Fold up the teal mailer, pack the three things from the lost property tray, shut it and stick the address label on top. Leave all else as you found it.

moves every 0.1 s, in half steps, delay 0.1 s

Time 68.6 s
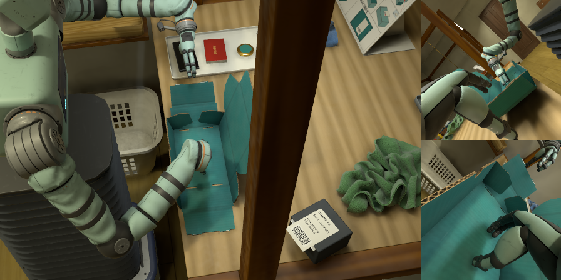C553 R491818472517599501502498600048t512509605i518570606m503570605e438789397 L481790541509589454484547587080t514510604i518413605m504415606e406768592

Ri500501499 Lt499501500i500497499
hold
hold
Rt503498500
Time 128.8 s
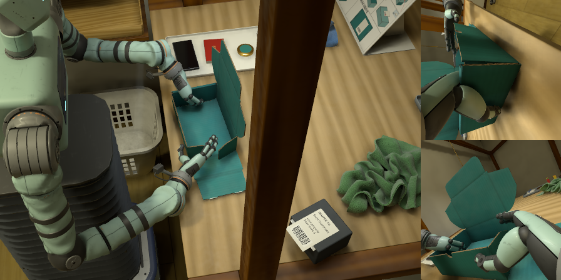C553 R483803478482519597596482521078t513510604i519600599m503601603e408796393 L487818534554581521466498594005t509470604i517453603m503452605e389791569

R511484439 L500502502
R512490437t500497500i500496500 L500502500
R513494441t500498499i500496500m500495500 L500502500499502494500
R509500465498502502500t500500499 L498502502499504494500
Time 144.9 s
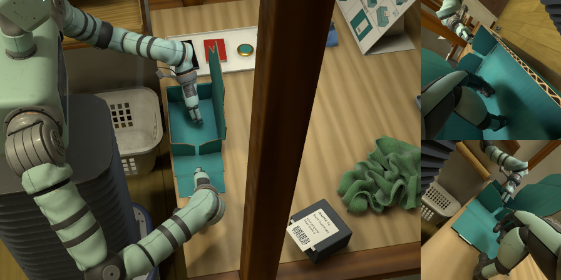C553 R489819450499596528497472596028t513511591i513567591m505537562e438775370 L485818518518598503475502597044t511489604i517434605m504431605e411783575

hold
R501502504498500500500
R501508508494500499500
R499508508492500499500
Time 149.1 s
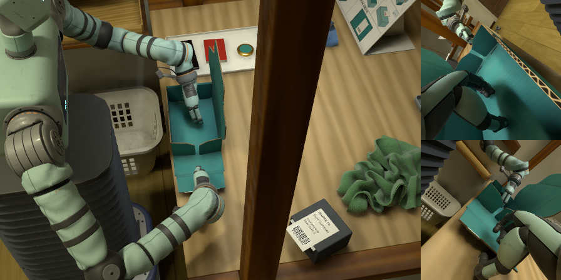C553 R489818453499596529497471596028t513511590i513567591m505537562e438776372 L485818518518598503475502597046t510491604i517434605m504431605e411783575

R497454532524500500500
R497446520528500500500
R497450518528500502500
R498468512518500501500
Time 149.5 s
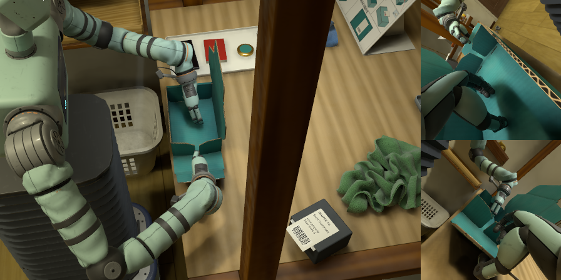C553 R488809461499589546497454589029t513511591i513567591m505537562e436779375 L485818518518598503475502597046t510491604i517434605m504431605e411783575

hold
hold
hold
R499474520510500502500
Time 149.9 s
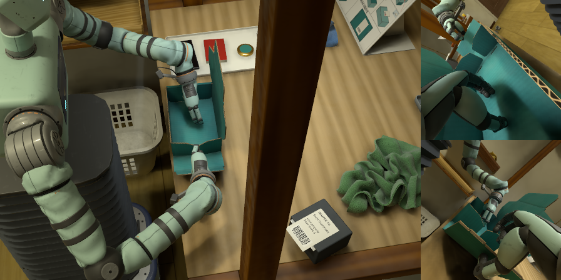C553 R488806462499586550497450586029t513511591i513567591m505537562e436779375 L485818518518598503475502597046t510491604i517434605m504431605e411783575

R496452538518500501500
R495450548516500500500
R493456556510500502500
R495466562500500500500
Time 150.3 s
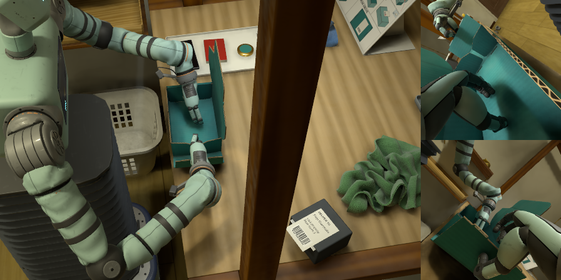C553 R487798471498581559497441581029t513511591i513567591m505537562e438781379 L485818518518598503475502597046t510491604i517434605m504431605e411783575

R494474568492500499500t500501499
R493482572488500498500e541498539
R493492574488500500500t499501499
R493502574486500500500
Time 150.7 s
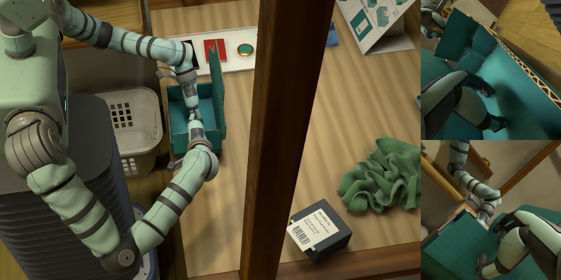C553 R485793483499584555497445584029t513510591i513567591m505538563e445780385 L485818518518598503475502597046t510491604i517434605m504431605e411783575

R495504562486500500500t499500500
R499488506
R506470446496500499500
R508464420496500499500
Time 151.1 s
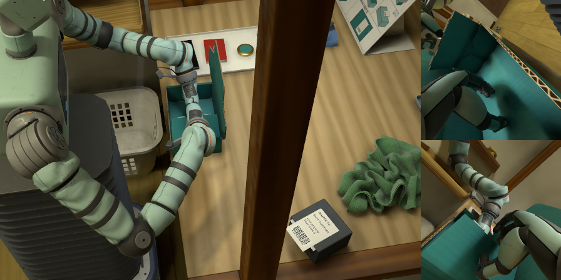C553 R484793493498588547497453588028t512512590i513567591m505537563e452778391 L485818519518598502475502597045t510490604i517434605m504431605e411783575

R509464416496500499500
R509474414t501500500
R509488412e467480440
R510500410t501499500e458488447
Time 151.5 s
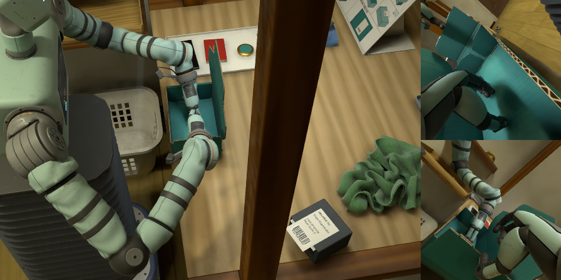C553 R486786475499589545497455589028t512512590i513567591m505537562e450771377 L485818519518598503475502597045t510491604i517434605m504431605e411783575

R510508408502500502500
R510518410504500501500
R508524420504500501500
R505518452
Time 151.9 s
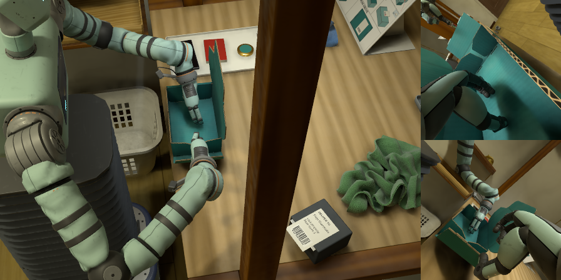C553 R489789453499589547497453588028t513511590i513567591m505537562e438769365 L485818519518598503475502597046t510491604i517434605m504431605e411783575

R502506484500498500500
R500500498
hold
hold
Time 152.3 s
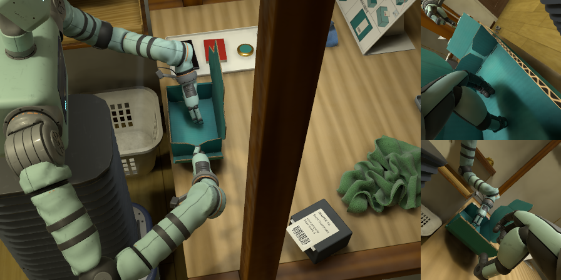C553 R489790449499588547497453588028t513511590i513567591m505537562e437769364 L485818518518598503475502597046t510491604i517434605m504431605e411783575

Rt500499503i500503504m500500503
Rt503493509i501510511m499504519
Rt500486513i502517513m498524537
Rt498482510i503515509m499543538
Rt499486505i502509503m501545524
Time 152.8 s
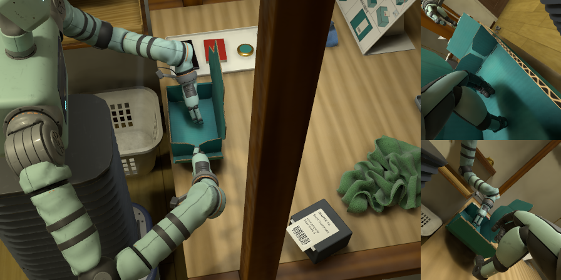C553 R489790449498588547497453588042t515505599i514578602m504540581e437768364 L485818518518598503475502597046t510491604i517434605m504431605e411783575

Rt499492500i502503500m499529509
Rt500497499i502502499m500517500
hold
hold
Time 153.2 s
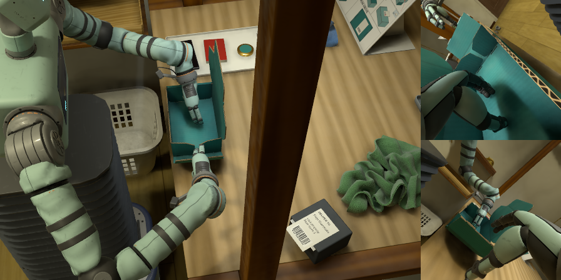C553 R489790449498588547497453588080t513491603i517588604m504586606e437768364 L485818518518598503475502597046t510491604i517434605m504431605e411783575

Rt500499500
hold
hold
R500518486502500490500t500510501i500490501m500495500
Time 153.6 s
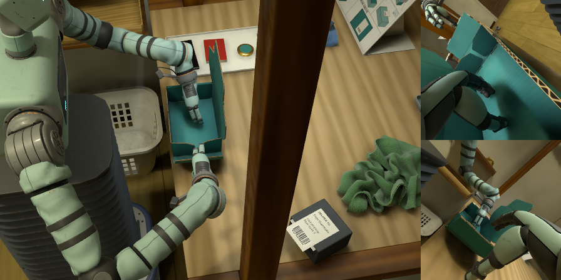C553 R489790449498588547497453588080t513489603i518589604m504589605e437768364 L485818518518598503475502597046t510491604i517434605m504431605e411783575

R499538469501498480500t500512501i500485501m500489500
R495538477499496478500t500512501i500484501m500487500
R495530493499496478500t500512500i500493501m500487500
R496526499501498478500t500505500i500494500m500495500
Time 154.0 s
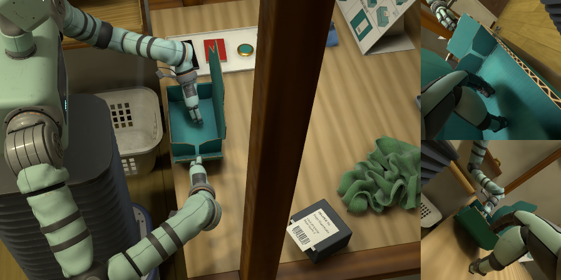C553 R489798445511587548487453588059t513503605i518573605m504576605e429773364 L485818518518598503475502597046t510491604i517434605m504431605e411783575

R497522506501498478500t500505500i500497500m500495500
R495510530504498486500t500505500i500496500m500498500
R494496554507498497500t501518499i500490500m500494500
R494482564508498501500t500501500i500499500m499500500
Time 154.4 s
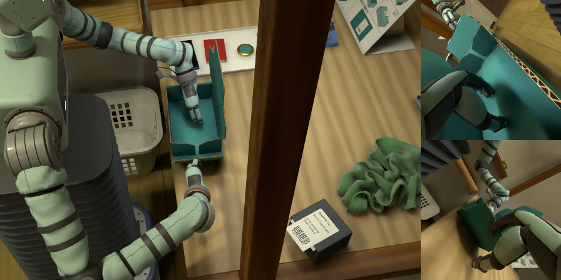C553 R488801449520584551481453586050t513508605i517569605m504572605e426777367 L485818518518598503475502597046t510491604i517434605m504431605e411783575

R494474564508498501500t500498500i500502500m500499500
R492476564508496501500
R494480564510496500500
R494488566508498499500
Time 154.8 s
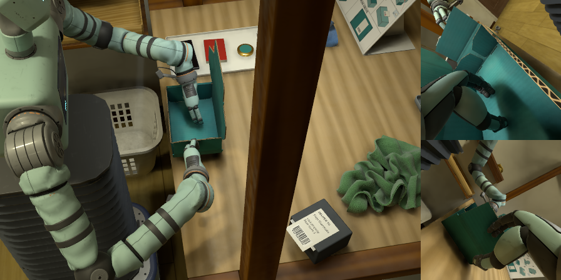C553 R487797463517581556480447582047t513510605i518569605m504570605e431780373 L485818518518598503475502597046t510491604i517434605m504431605e411783575

R494494566504500501500
R492504564498500500500
R493514562494502499500
R494526554490504498500
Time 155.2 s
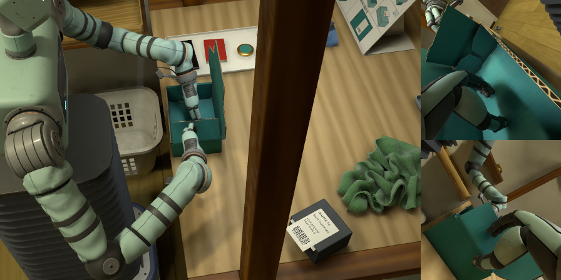C553 R485797478518581557480447582047t513509605i517569605m504570605e436785383 L485818518518598503475502597046t510491604i517434605m504431605e411783575

R493532543488504500500
R496522528
Ri501502500
hold
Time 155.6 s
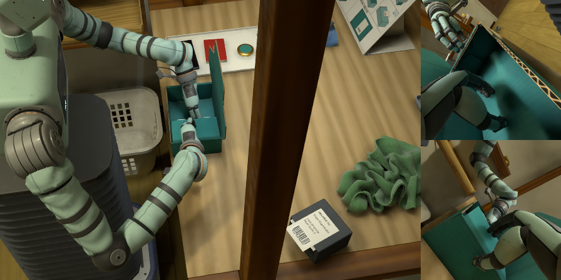C553 R484802484519583552481451585048t513509605i517569605m504570605e437786387 L485818519518598503475502597046t510491604i517434605m504431605e411783575

hold
R502502502498500498500t500501500
R505506505493502491500t500505500i500495500m500495500
R509510509489502482500e498508514
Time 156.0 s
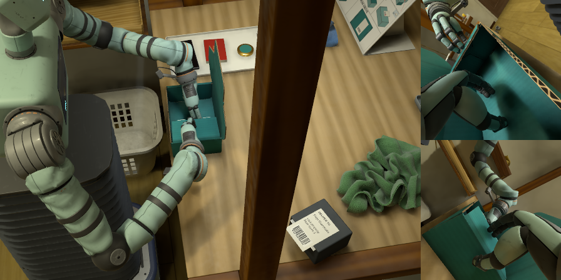C553 R485803484521584551480453586047t513510605i518571605m504569605e437786388 L485818519518598503475502597046t510491604i517434605m504431605e411783575

R510512512485502477500t500505500
R513514510485504477500t500504500i500495500m500495500
R511516508483508477500t500504500i500500501m500495500
R510518503481510477500t500499500i500501500
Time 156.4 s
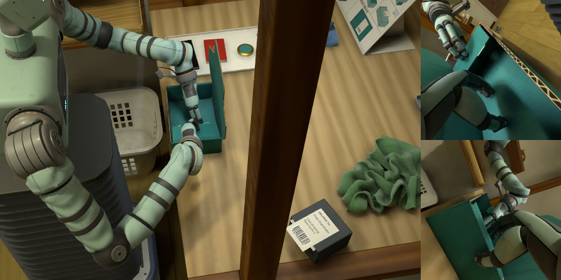C553 R487805486535584542476465590039t513514605i518568605m504564605e437788390 L485818519518598503475502597045t510490604i517434605m504431605e411783575

R508518501478512483500m500495500
R504516501477512490500t500503500i500496500m500499500
R502514498481510493500t500507499i500495500m500499500
R502510498487508494500
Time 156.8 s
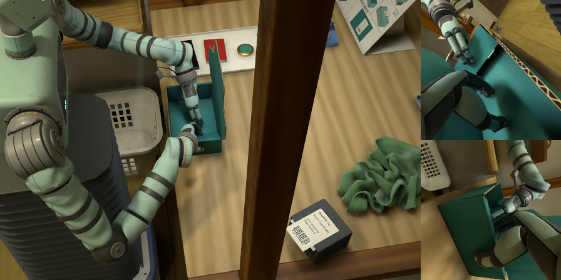C553 R489810486548584524481483597035t513516605i518567605m504562605e434790394 L485818519518598503475502597045t510490604i517434605m504431605e411783575

R503510496488508496500t500507499i500495500m500497500
R505508497488508496500i500494499m500496499
R505506497489508494500
R503506496491506495500t500504499i500495499m500496499
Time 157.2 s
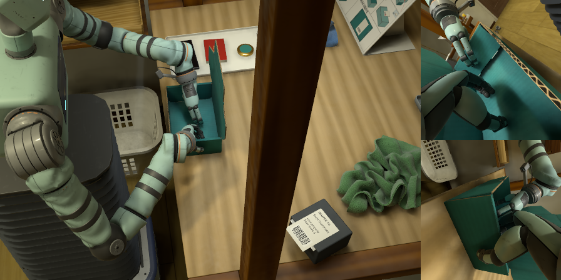C553 R489811485552584514486492599027t513522604i518564605m504560605e433791397 L485818519518598503475502597045t510490604i517434605m504431605e411783575

R503506494493504495500t500505499i500495499
R505506495493506495500t500506499i499495500m500496500
R505506497493506495500t501506499i499494500m500496500
R504506499493506495500t501506499i500494500m500495500
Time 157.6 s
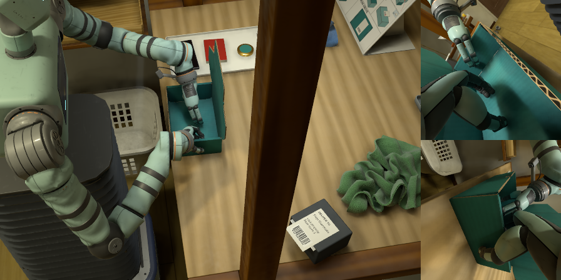C553 R490813484556583508490497599020t513527603i518560605m504558605e432792398 L485818519518598503475502597045t510490604i517434605m504431605e411783575

R504506499497508493500t501507499i500493499m500494499
R507506497501510492500t501508498
Rt501509497i500492498m500494498
Rt501510497m500493498
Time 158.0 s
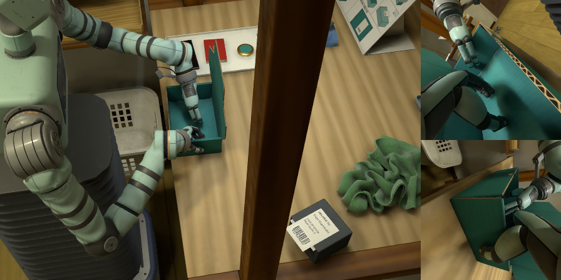C553 R490813484560580505495498600018t513528603i518559605m504557605e428794400 L485818519518598502475502597045t510489604i517433605m504431605e411783574

Rt501511496i500491498
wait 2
R507512497t501509497i499493498
R507518497
R507522495t502508498i500494499m500494499
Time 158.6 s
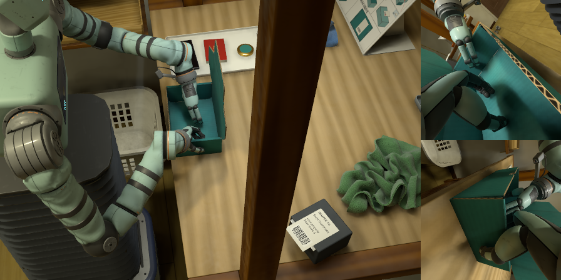C553 R490813484560580505495498600017t512527603i517558604m503556605e428794400 L485818519518598502475502597045t509490604i517433605m504431605e411783574

R509526495t502508498m500495499
R509530495
R507530493t502508498i500494499
R507530493t503508498
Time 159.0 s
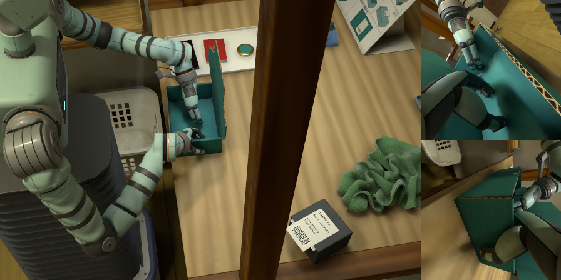C553 R490815484561579505495497600020t511526603i517560605m503558605e428794400 L485818519518598502475502597045t509489604i517433605m504431605e411783574

R507532493
Rt503508498
hold
hold
hold
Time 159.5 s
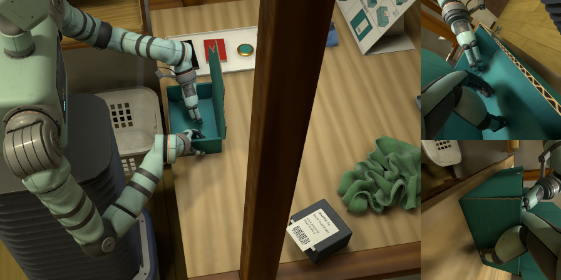C553 R490817485560580505495497600022t510525603i517561605m502559605e427794400 L485818519518598502475502597045t509489604i517433605m504431605e411783574

hold
R507528491
R507532491
hold
R507530491
hold
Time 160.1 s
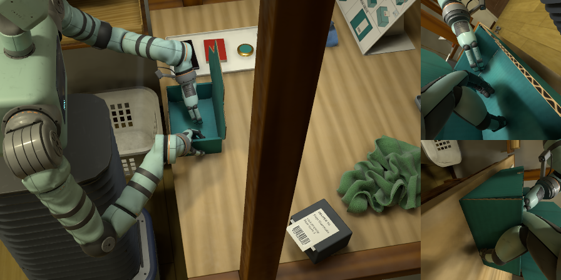C553 R490817485560580505495497600022t509525603i517561605m502559605e427794400 L485818519519598502475503597045t509489604i517432605m504431605e411783574

hold
hold
R507514491494502497500
R507500491490506498500e490506515
R507488493490506498500
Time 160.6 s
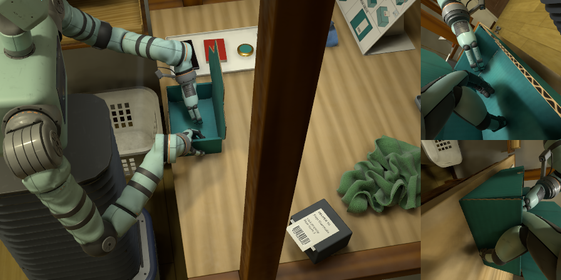C553 R490817485560580504496498600023t510525603i517561605m502560605e427794400 L485818519518598502475503597045t509489604i517432605m504431605e411783574

R507478495490506498500
R505480497
Rt499505499
R500494498
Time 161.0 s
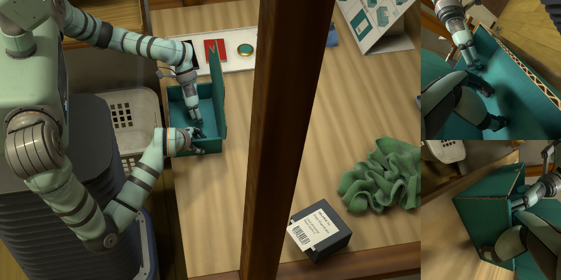C553 R490815484560580498499504600019t513528603i518560605m503558606e427795404 L485818519518598502475502597045t510489604i517432605m504431605e411783575

Rt498505498
R500502498
R500510498
R500516498i500494499
